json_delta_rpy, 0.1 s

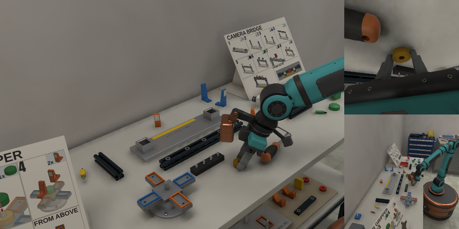R 440 357 18, 29 29 -91, -71 71 0, 41. Camera -116 944 620, 75 -47 -47, -57 -81 -9

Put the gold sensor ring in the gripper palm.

{"arm": {"position": {"x": 0.0, "y": -0.1, "z": 2.4}, "grip": 0.01}}
